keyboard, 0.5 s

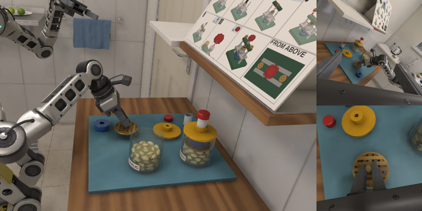R -63 451 748, 54 83 9, 17 0 -98, 12. L -282 165 1097, 69 11 -71, -62 -43 -66, 110. Base. Camera 516, 5 45 89, 99 -10 0

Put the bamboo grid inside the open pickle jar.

R> d45 r76 s58 e9 x12
